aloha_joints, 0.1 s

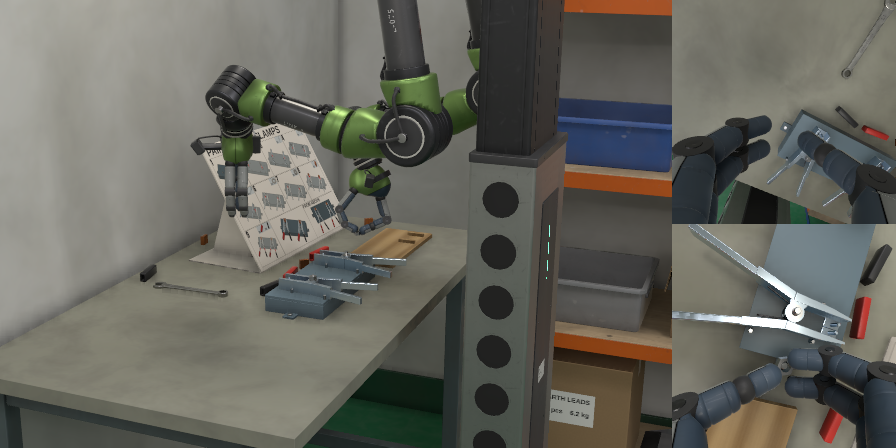R joints 5 -21 100 -1 -109 -36, 272 -192 892, 10 34 -93, 90 38 24, 3, tips 0 -10 129, 12 11 131, -12 7 129. L joints -2 -18 121 36 -84 118, 372 147 1028, 0 0 -100, 40 -92 0, 22, tips 0 21 146, 12 -19 147, -12 -19 146. Torso joints 838. Base. Camera -558 1832 1549, 38 -88 -28, -92 -40 0
[-0.033, -0.313, 2.110, 0.625, -1.471, 2.052, 0.18, 0.000, 0.021, 0.146, 0.012, -0.019, 0.147, -0.012, -0.019, 0.146, 0.091, -0.363, 1.753, -0.024, -1.909, -0.622, 0.02, 0.000, -0.010, 0.129, 0.012, 0.011, 0.131, -0.012, 0.007, 0.129, 0.838, 0.000, 0.000, 0.000]

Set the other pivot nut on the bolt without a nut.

[-0.032, -0.313, 2.110, 0.625, -1.471, 2.052, 0.18, 0.000, 0.021, 0.146, 0.012, -0.019, 0.146, -0.012, -0.019, 0.147, -0.072, -0.360, 1.756, -0.069, -1.817, -0.847, 0.00, 0.000, -0.009, 0.129, 0.012, 0.008, 0.128, -0.012, 0.007, 0.129, 0.838, 0.000, 0.000, 0.000]
